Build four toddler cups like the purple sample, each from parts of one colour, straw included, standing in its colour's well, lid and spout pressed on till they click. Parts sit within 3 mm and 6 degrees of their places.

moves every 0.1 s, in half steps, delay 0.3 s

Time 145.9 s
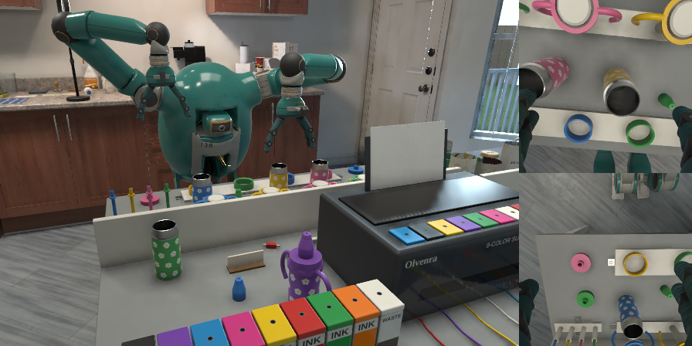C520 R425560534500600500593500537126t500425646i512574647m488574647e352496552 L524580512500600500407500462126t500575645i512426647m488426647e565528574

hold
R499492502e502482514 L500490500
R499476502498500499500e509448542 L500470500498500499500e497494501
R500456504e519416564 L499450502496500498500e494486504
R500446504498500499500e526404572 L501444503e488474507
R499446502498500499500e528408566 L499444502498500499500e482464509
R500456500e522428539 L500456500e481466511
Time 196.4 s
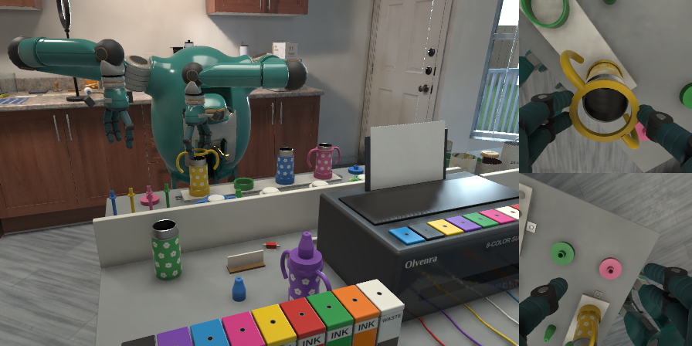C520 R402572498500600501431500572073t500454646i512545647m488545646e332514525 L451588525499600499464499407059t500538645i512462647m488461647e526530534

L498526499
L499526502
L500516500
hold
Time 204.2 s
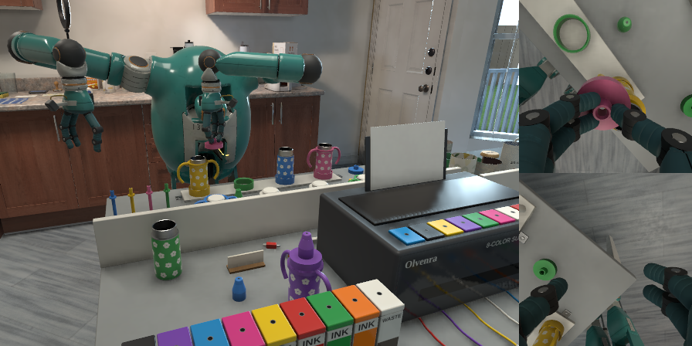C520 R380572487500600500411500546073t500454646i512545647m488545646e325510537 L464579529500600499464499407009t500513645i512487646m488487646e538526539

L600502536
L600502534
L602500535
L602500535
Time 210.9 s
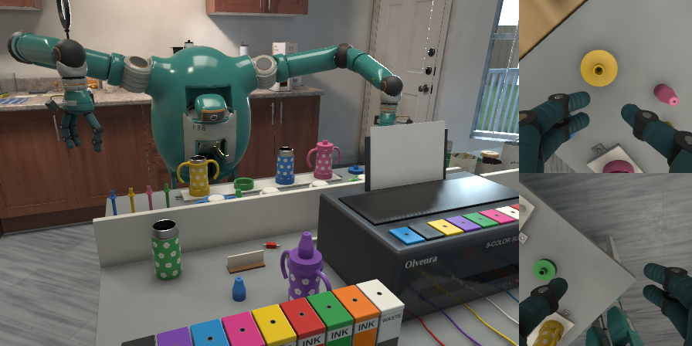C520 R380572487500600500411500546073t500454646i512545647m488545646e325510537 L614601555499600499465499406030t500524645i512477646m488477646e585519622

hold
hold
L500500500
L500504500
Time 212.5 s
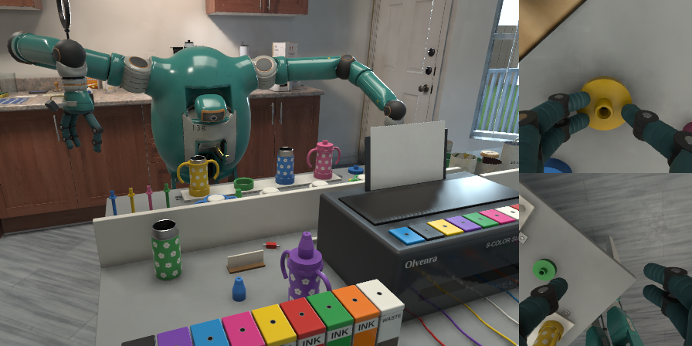C520 R380572487500600500411500546073t500454646i512545647m488545646e325511537 L617620555500600500464500407030t500524645i512477646m488477646e587529616

L501502498t500495500i500505500m500505500
Lt500500499i500505500m500505500
Lt500502500i500505500m500505500
Li500505500m500505500
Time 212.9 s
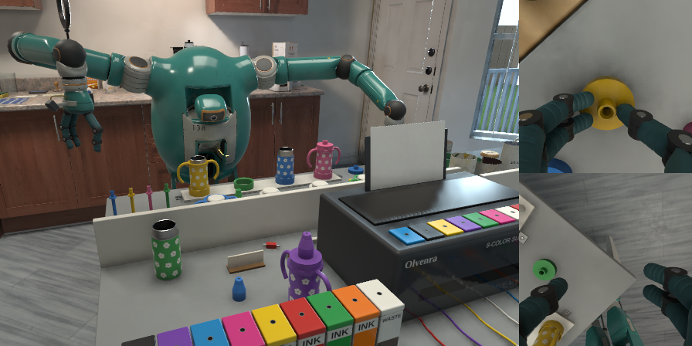C520 R380572487500600500411500546073t500454646i512545647m488545646e325511537 L617620555500600500464500407021t500519646i512481647m488481647e587529616

Li500505500m500505500
Li500505500m500505500
Li500505500m500502500
Li500505500m500499500
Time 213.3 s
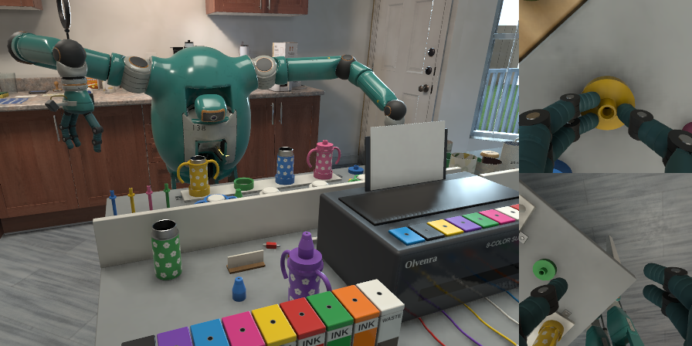C520 R380572487500600500411500546073t500454646i512545647m488545646e325511537 L618620555500600500464500407016t500520646i512487647m488487647e587529616

Lt500498499i500501499m500501499
Lt500491497i500505498m500506498
Lt500484494i500509495m500511496
Lt500482493i500513494m500513495
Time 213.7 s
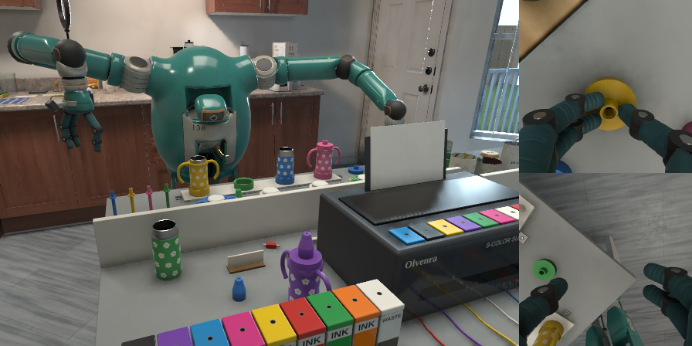C520 R380572487500600500411500546073t500454646i512545647m488545646e325511537 L618620555500600500464500407014t500521646i512491647m488489647e587529616

hold
hold
L500470500m500512495
L500438500
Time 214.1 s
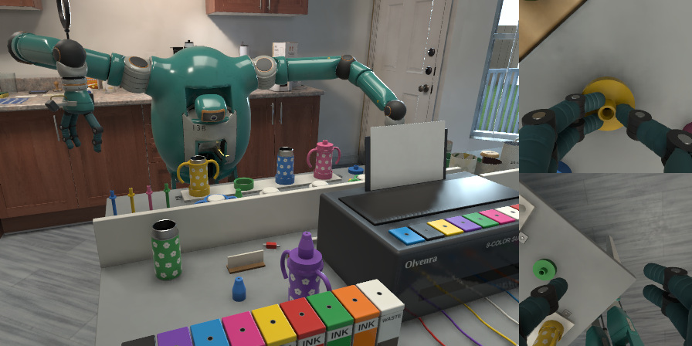C520 R380572487500600500411500546073t500454646i512545647m488545646e325511537 L618620555500600500464500407009t500517645i512492646m488491646e587530616

L498410499
L494398500
L480396497
L458404492
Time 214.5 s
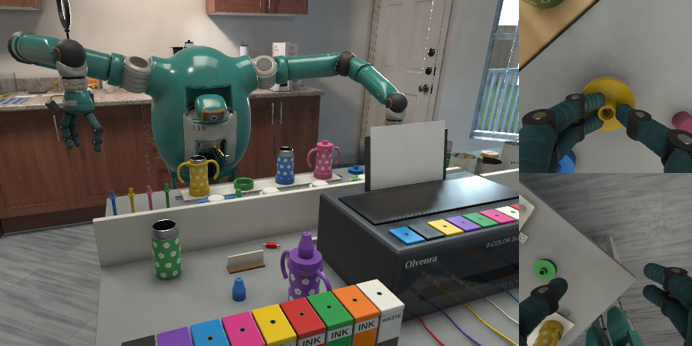C520 R380572487500600500411500546073t500454646i512545647m488545646e325511537 L618611555500600500464500407009t500517645i512492646m488491646e586526617

L431428487
L408456484
L396480482
L393490480
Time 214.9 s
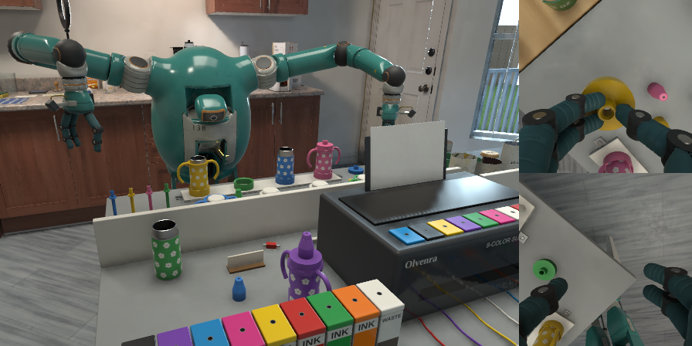C520 R380572487500600500411500546073t500454646i512545647m488545646e325511537 L611590554500600499464499407009t500517645i512492646m488491646e585517622

L393496480
L393496480
L393498480
L391496480e508510465
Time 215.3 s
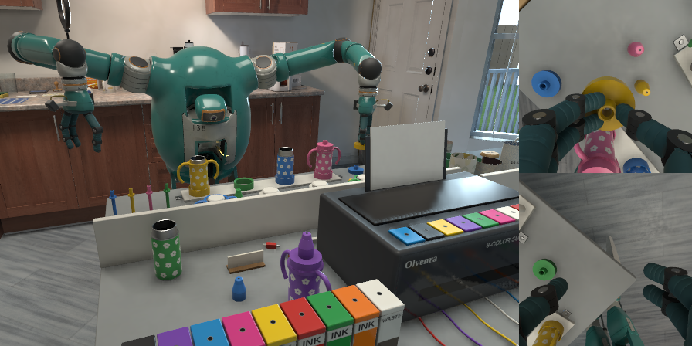C520 R380572487500600500411500546073t500454646i512545647m488545646e325511537 L588585550500600500464500407009t500517645i512492646m488491646e584514624

L391496480
L393496480498500499500
L391502480
L393496478
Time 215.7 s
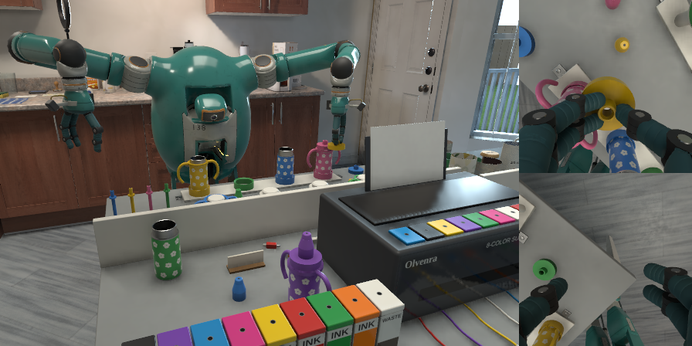C520 R380572487500600500411500546073t500454646i512545647m488545646e325510537 L564584546500600499464500407009t500517645i512492646m488491646e585516618

L393494480499500502500
L393496480e485524406
L391496480e478520397
L391496480
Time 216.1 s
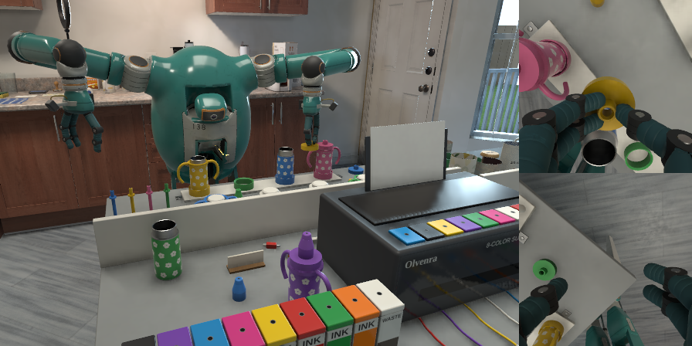C520 R380572487500600500411500546073t500454646i512545647m488545646e325510537 L541583541501600499464499407009t500517645i512492646m488491646e585522604

L393496480m500513494
L393496480
L391496480499500502500
L391496480
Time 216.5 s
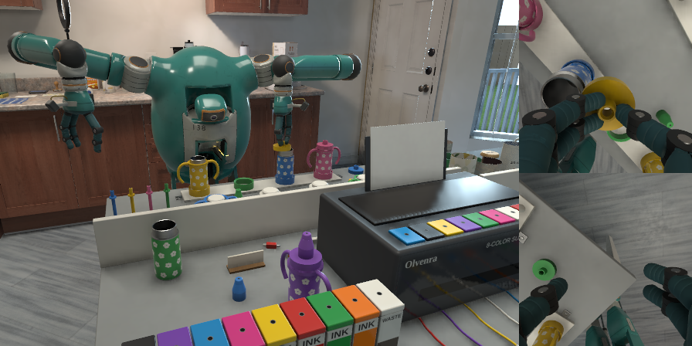C520 R380572487500600500411500546073t500454646i512545647m488545646e325511537 L517583537501600499464499407009t500517645i512492646m488491646e580527582

L391496480
L392496482
L392496482e408492429
L393496480
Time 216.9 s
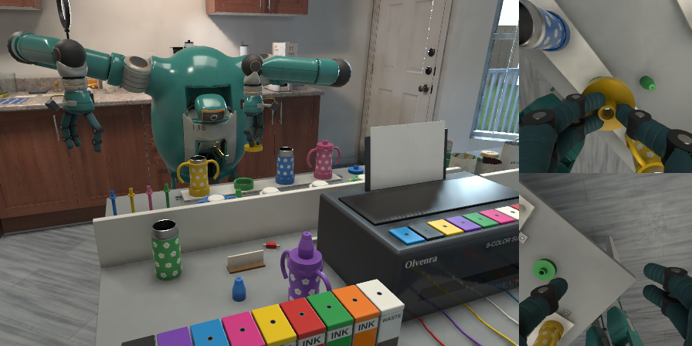C520 R380572487500600500411500546073t500454646i512545647m488545646e325510537 L493582533500600499464499407009t500517645i512492646m488491646e566530559

L393494480
L394496481
L413496483
L436498489
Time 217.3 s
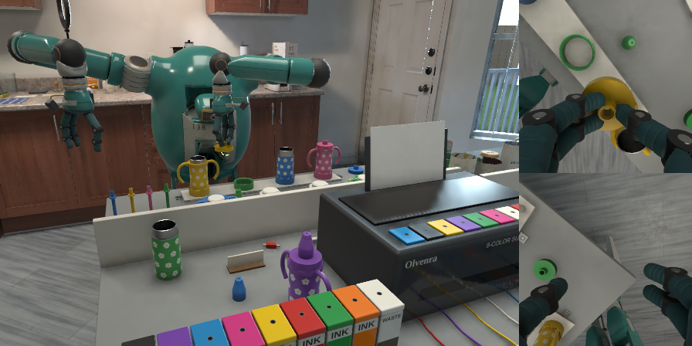C520 R380572487500600500411500546073t500454646i512545647m488545646e325510537 L469581529501600499464499407009t500517645i512492646m488491646e545529542

L466498495
hold
hold
L500500500499500502500
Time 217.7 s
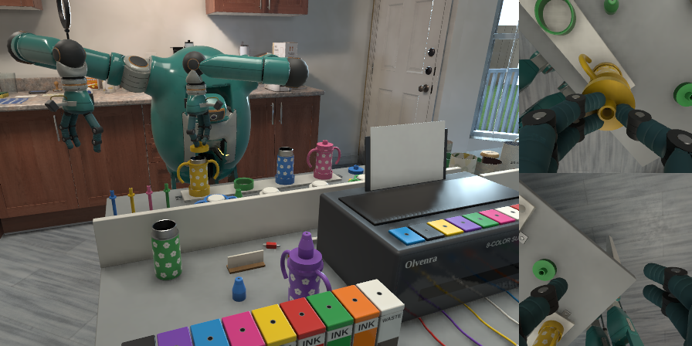C520 R380572487500600500411500546073t500454646i512545647m488545646e325510537 L453580526501600499464499407009t500517645i512492646m488491646e527528535

L498502499
L498512499
L496524501
L496530501
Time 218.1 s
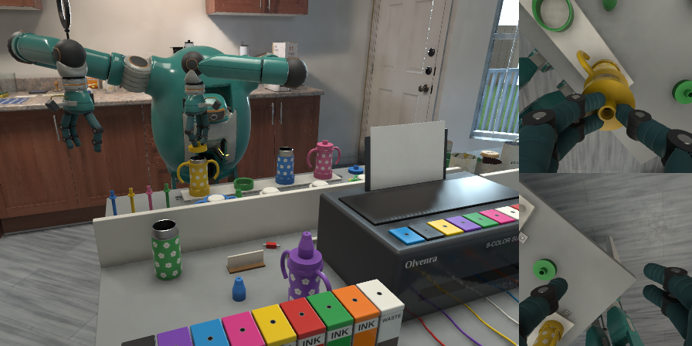C520 R380572487500600500411500546073t500454646i512545647m488545646e325510537 L452580525500600498464498407009t500517645i512492646m488491646e526528534

L498528499
L500526500
L500524500
L502522501
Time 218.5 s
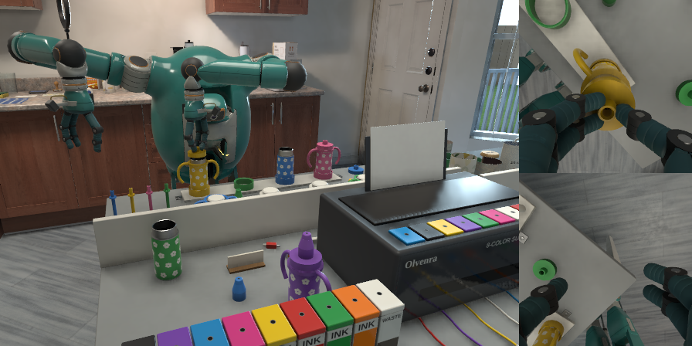C520 R380572487500600500411500546073t500454646i512545647m488545646e325510537 L451585526500600498464498407009t500517645i512492646m488491646e525531534

L500520500
L500524500
L500530500m500511495
L500530500
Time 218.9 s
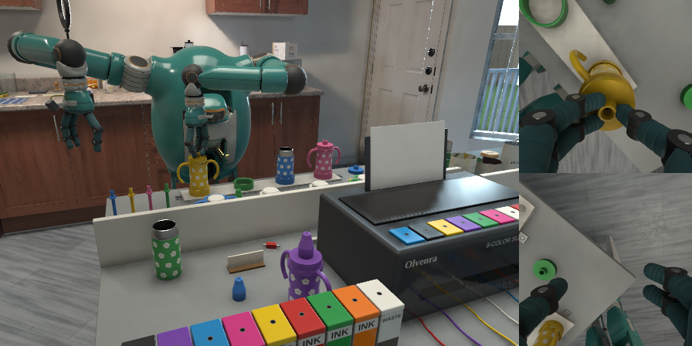C520 R380572487500600500411500546073t500454646i512545647m488545646e325510537 L451589525500600498464498407009t500518645i512492646m488492646e526533534

L500528500
L500518500
L500508500
L500498500
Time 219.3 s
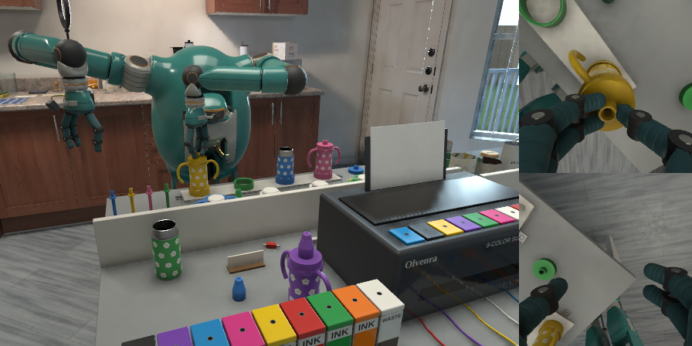C520 R381572487500600500411500546073t500454646i512545647m488545646e325510536 L451590525499600497464497407009t500518645i512492645m488492645e526534535

L500490500
L500488500
hold
hold
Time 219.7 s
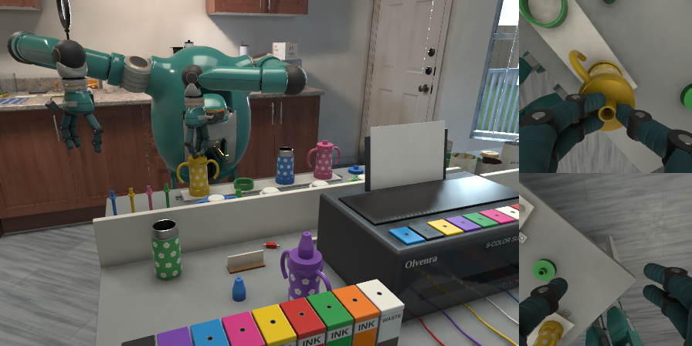C520 R380572487500600500411500546073t500454646i512545647m488545646e325511536 L451589525500600498464498407009t500518645i512492646m488491645e526534534

hold
L500506500
L500510500
L500508500
hold
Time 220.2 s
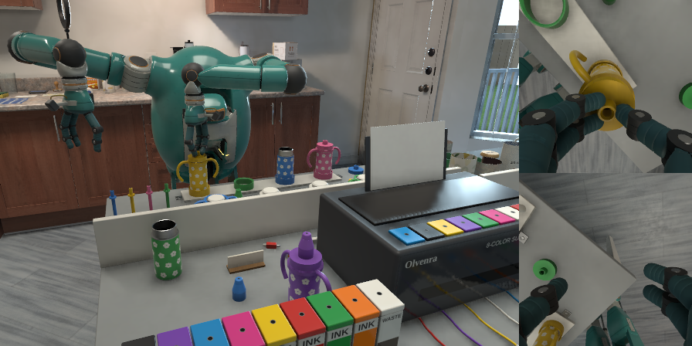C520 R380572487500600500411500546073t500454646i512545647m488545646e325510537 L451588525500600498464498407009t500517645i512492646m488491645e525533534

L500500500
hold
R503502499t500504500i500496500m500495500 Lt500488495i500509496m500509496
R512502489500502500500t500512500i500488500m500487500 Lt500496499i500503499m500503499
R525504477500504500500i500488500 L500498500t500501500i500499500m500499500
R540508463500506500500t500512500i500488500m500488500 Lt500502500i500498500m500498500
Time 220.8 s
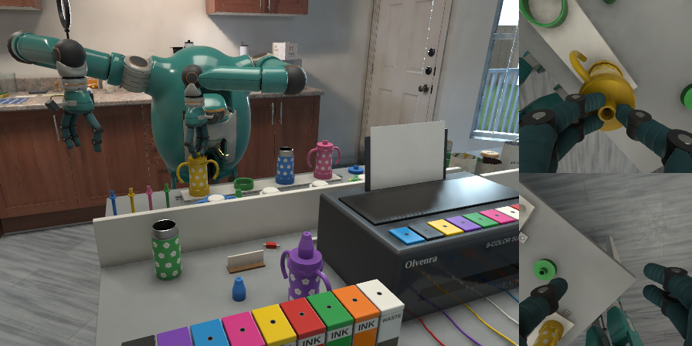C520 R380572487500600500411500546073t500454646i512545647m488545646e325510537 L451590525500600498464498407009t500517645i512492646m488491645e526534534

R552510454500508500500t500512500i500488500m500488500 L502494501t500503500i500497500m500497500
R557512452500510500500t500512500i500488500m500488500 L508474503t500504500i500496500m500496500
R557512452500510500500t500512499i500488500m500489500 L520456505t500507500i500487500m500489500
R557512452498510499500t500507498i500495499m500496499 L551464511t500504500i500489500m500490501
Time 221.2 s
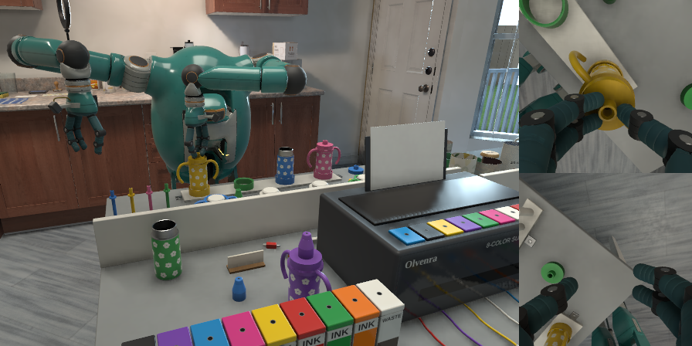C520 R385573482500600500412500548050t500466646i512533647m488533646e328514530 L451589525500600498464498407013t500520645i512490646m488490646e526533534

R557512450498510499500t500503500i500497500m500498500 L583480518500502500500t500501500m500492501
R557510450499508502500t500505499i500496499m500496499 L599488521t500498500
R557512450499508502500t500514495i500488497m500489497 L600488522501502498500
R557512450498510499500t500502500i500498500m500499500 L599488521t500499500m500499500
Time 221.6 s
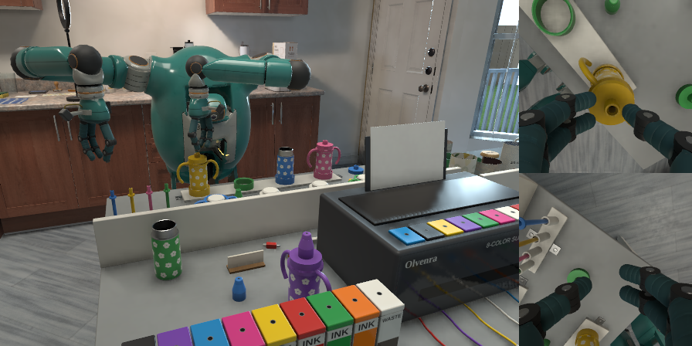C520 R398575471500600501416500555024t500479645i512521647m488521646e339521516 L456582527500600498464498407027t500526645i512481646m488481646e531529536

R555512451498510499500t500509497i500493498m500493498 L597488520503502499500
R554510453500508500500t500493503i500505502m500504502 L599488521
R551510456500508500500 L600488522500502500500
R541508465498506499500 L600488522500502500500
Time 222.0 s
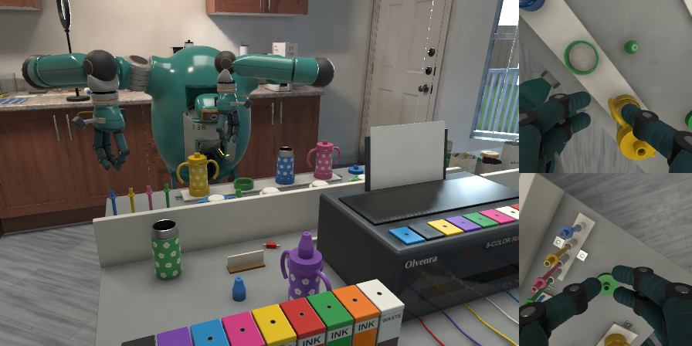C520 R410578460500600501420500560008t500488642i512513645m488514644e352526506 L478579531500600498463498407029t500524645i512478646m488478647e551528546

R529506476498504499500 L599488521501502498500
R513502487 L596488522
L599488521503502499500
R500500500t500499500 L599488521
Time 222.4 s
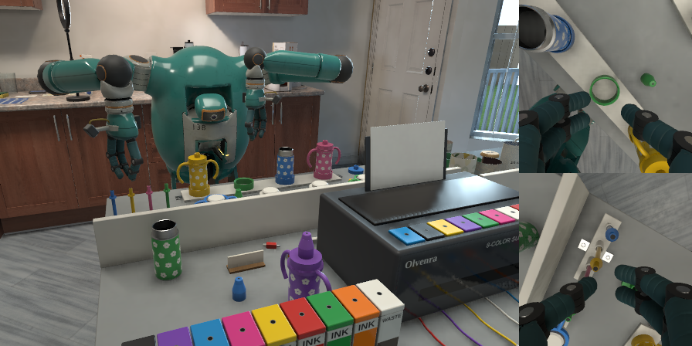C520 R421580451500600501424499565018t500482645i512517647m488517646e365529499 L500577536499600498461498408029t500524645i512478646m488477647e570527564

L595488520500502500500
L577490516
L556492510501502498500
L530496506
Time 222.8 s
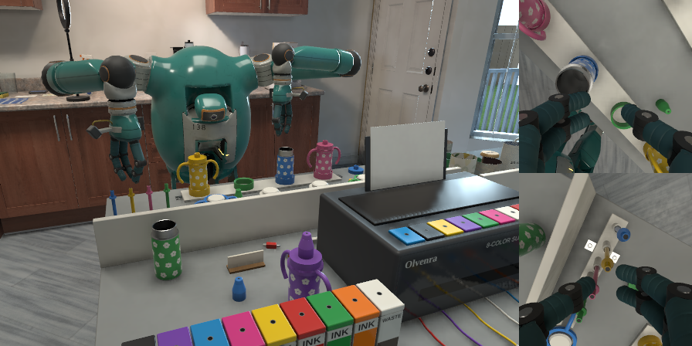C520 R422580449500600500425500566019t500481645i512518647m488518646e367529498 L521574540500600499460499408029t500524645i512478646m488477647e581524585

hold
hold
hold
R497516503
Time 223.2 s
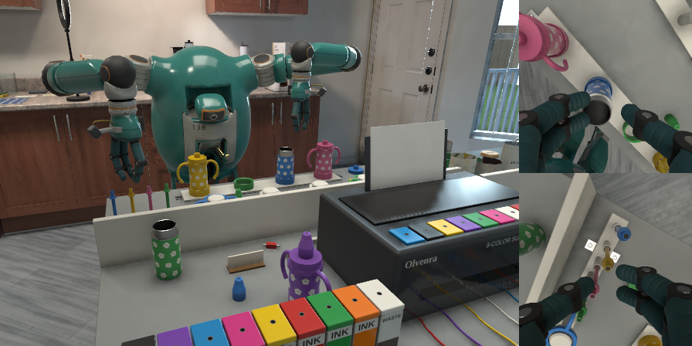C520 R423580449500600500425500566020t500481645i512518647m488518646e367529498 L534572543500600499459499409029t500524645i512478646m488477647e584520599

R496530505
R497536503
R499530502
R499518502
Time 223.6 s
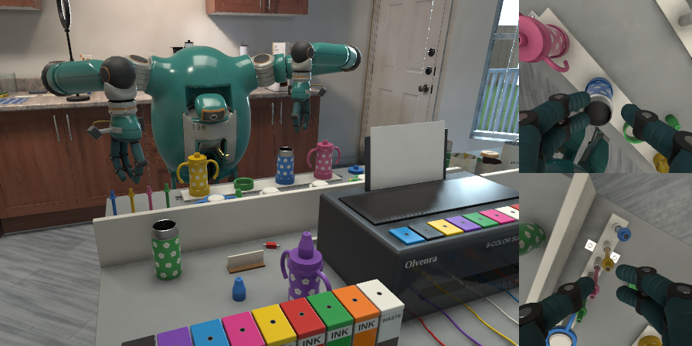C520 R422582449500600500424500566020t500481645i512518647m488518646e367530498 L534572543500600499459499409029t500524645i512478646m488477647e584520599

R500506500
hold
hold
Rt500504500i500496500m500496500
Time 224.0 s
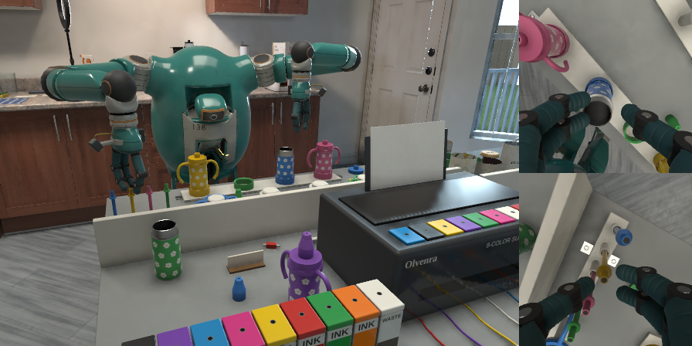C520 R422588450500600500424500566020t500481645i512518647m488518646e366533499 L534572543500600499459499409029t500524645i512478646m488477647e584520599

Rt500505500i500495500
Ri500495500m500496500
Rt500505500i500495500m500495500
Rt500505500i500495500
Ri500495500m500495500
Rt500505500i500494500m500495500
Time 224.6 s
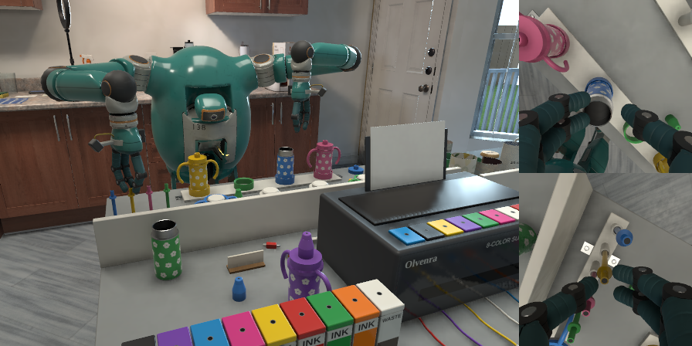C520 R422588450500600500425500566013t500484645i512515647m488515646e366533499 L534572543500600499459499409029t500524645i512478646m488477647e584520599

Rt500505500i500494500m500495500
Rt500499500i500499499m500495500
Rt500502499i500497498m500499499
Rt500505497i500494497m500498498
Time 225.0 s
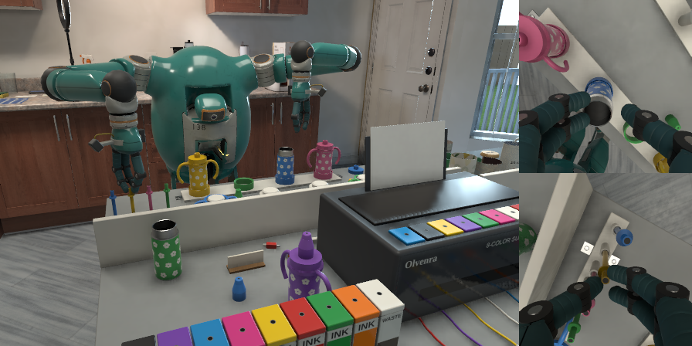C520 R422588450500600500425500566003t500489646i512509647m488510647e366533499 L534572543500600499459499409029t500524645i512478646m488477647e584520599

Rt500509496i500492497m500497498
Rt500509496i500492497m500496498
hold
Rt500507497i500491496
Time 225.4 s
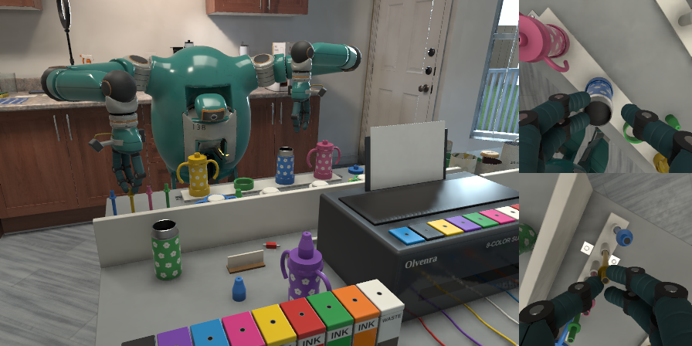C520 R422588450500600500425500566000t500490645i512509647m488506646e366533499 L534572543500600499459499409029t500524645i512478646m488477647e584520599

hold
Rm500499500
R500496500
R500474500
R501446503
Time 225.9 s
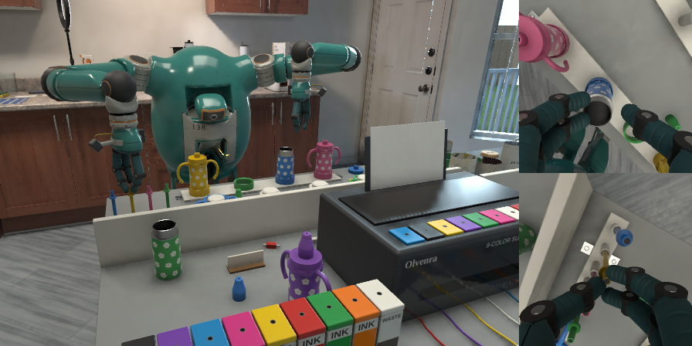C520 R422588450500600500425500566000t500492645i512509647m488503644e366533499 L534572543500600499459499409029t500524645i512478646m488477647e584520599

R504426512
R509420529e497456503
R519436555 Le499492502
R530458580501502503500
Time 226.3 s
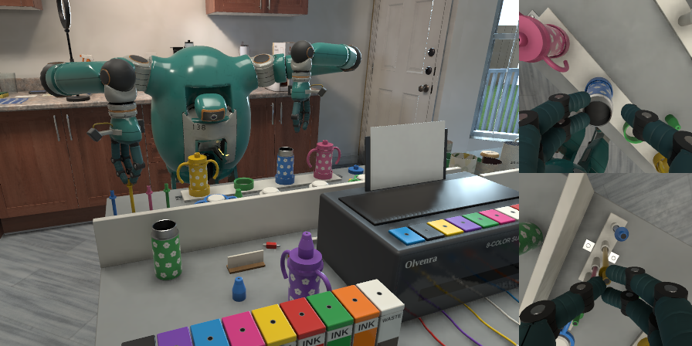C520 R422580450500600500424500566000t500492645i512509647m488503645e366530499 L534572543500600499459499409029t500524645i512478646m488477647e584520599

R533470589
R537470591
R534468592
R534468592501500503500
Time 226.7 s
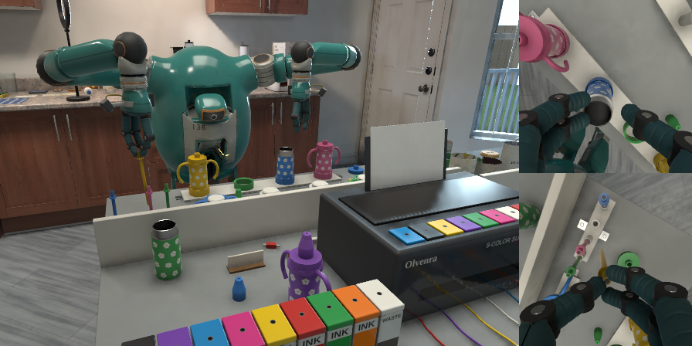C520 R427568464499600500425499566000t500492645i512509647m488503645e364523500 L534572543500600499459499409029t500524645i512478646m488477647e584519599

R534468592e516462501
R537470591e521456501
R535470590502500501500e528466497
R534472592e536476493
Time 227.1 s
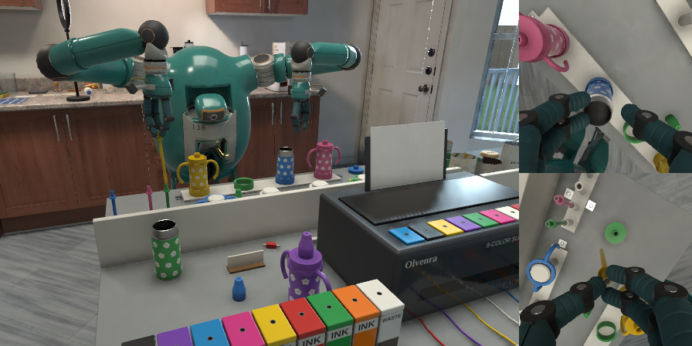C520 R435561484498600500425499566000t500492645i512509647m488503645e365519500 L534572543500600499459499409029t500524645i512478646m488477647e584519599

R535468590502500501500e542472495
R535468590
R535468590501500503500
R534474586
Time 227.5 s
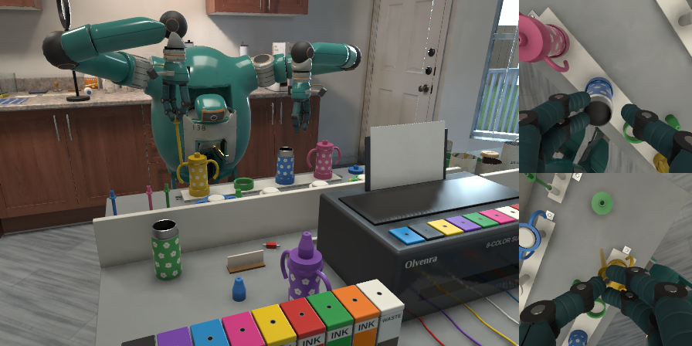C520 R443554504497600500425498566000t500492645i512509647m488503645e371511500 L534572543500600499459499409029t500524645i512478646m488477647e584520599

R525498563
R515522537
R506520515
hold
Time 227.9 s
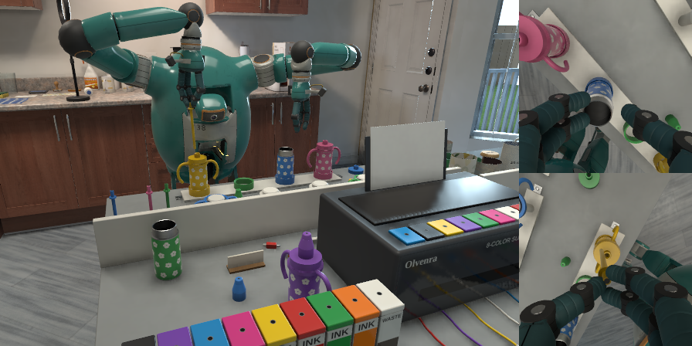C520 R450548521496600500425497566000t500492645i512509647m488503645e383504499 L534572543500600499459499409029t500524645i512478646m488477647e584520599

R500500500
hold
hold
R503504499501500504500
R505506498501500509500
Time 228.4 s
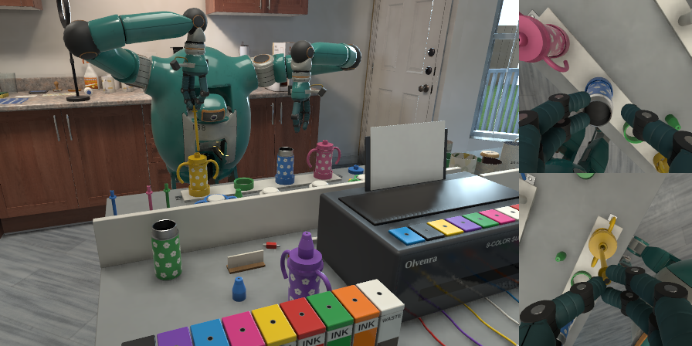C520 R452551526496600501425496566000t500492645i512509647m488503645e386505498 L534572543500600499459499409029t500524645i512478646m488477647e584520599

R504504499502500507500
hold
R498500499
hold
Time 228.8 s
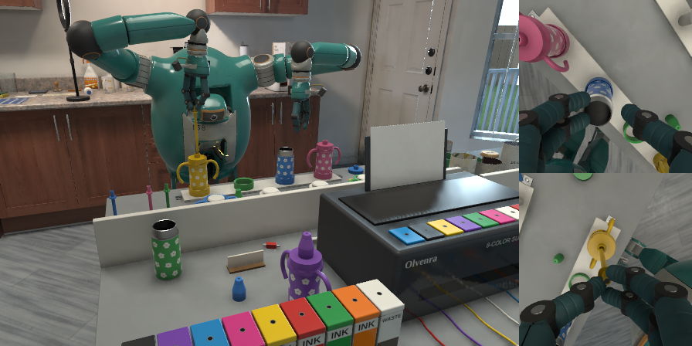C520 R453552526492600502425493566000t500492645i512509647m488503645e388505498 L534572543500600499459499409029t500524645i512478646m488477647e584520599

hold
R501508498
R499518497
R498528499
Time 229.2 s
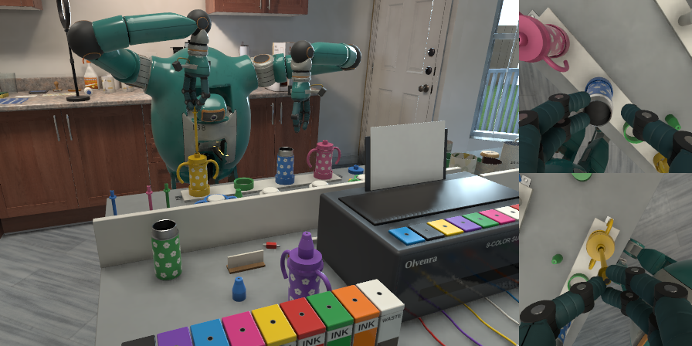C520 R452552526492600502425492566000t500492645i512509647m488503645e389505498 L534572543500600499459499409029t500524645i512478646m488477647e584520599

R498536499
R500550500
R500564500
R500570500
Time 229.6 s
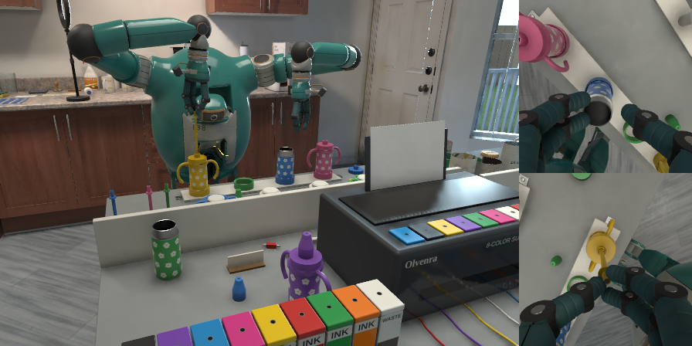C520 R452556525492600502425492566000t500492645i512509647m488503645e388507498 L534572543500600499459499409029t500524645i512478646m488477647e584520599

R500570500
R502570501
R500568500
R500554500
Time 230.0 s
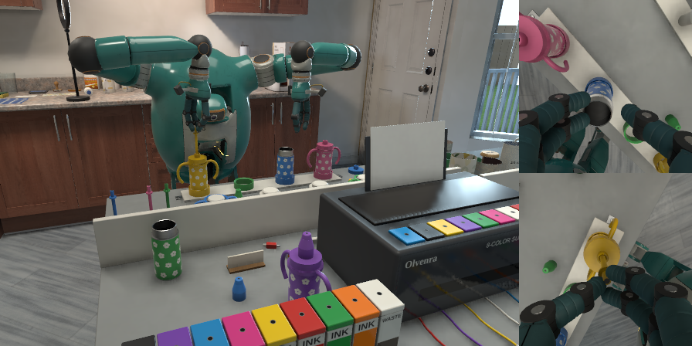C520 R452570525491600502425492566000t500492645i512509647m488503645e388514496 L534572543500600499459499409029t500524645i512478646m488477647e584520599

R500540500
R500522500
hold
Rt500505498i500490496
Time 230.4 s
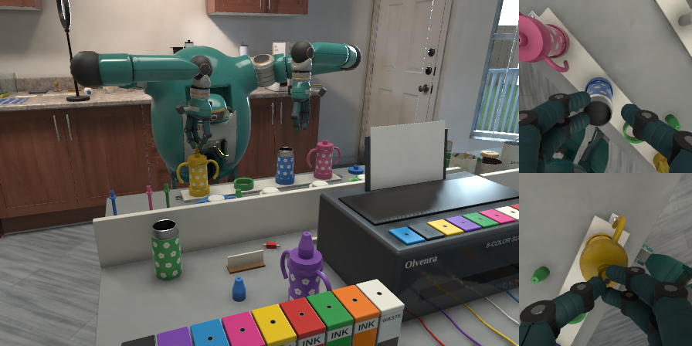C520 R452584525491600502425492566000t500492645i512509647m488503645e389523494 L534572543500600499459499409029t500524645i512478646m488477647e584520599

hold
Rt500504499i500493498 L504500501
R500502500t500501500i500497500m500499500 L528500505
Rt500499500i500501500m500501500 L556500510
R500500500t500498500i500502500m500502500 L581500517500502500500
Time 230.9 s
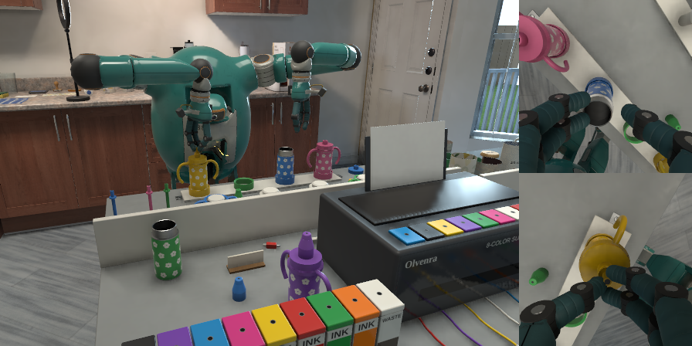C520 R452585525492600502425493566000t500493644i512509647m488503645e389524494 L534572543500600499459499409029t500524645i512478646m488477647e584520599

R499496502t500497499i500503499m500504500 L597500520
R500480500t500496499i500504499m500505500 L602498522500502500500
R501466496t500487500i500512499m500515501e497472503 L599498521
R506458483500498500500t500479501i500519500m500523502 L581500517
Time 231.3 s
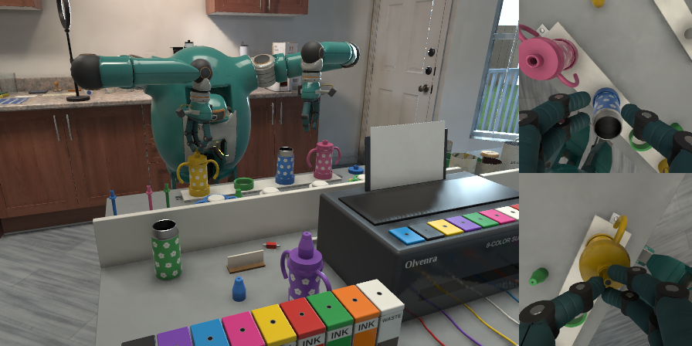C520 R452585525492600502425492566000t500491645i512510647m488503645e389525494 L542573544500600499459499409029t500524645i512478646m488477647e585517609

R512460466501496498500t500474501i500524500m500529501 L561500512501502498500
R516482446501496498500t500474501i500525500m500529501 L533500507
R520508435499494497500i500518500 L510500501
R523520432499494497500t500490500m500512500
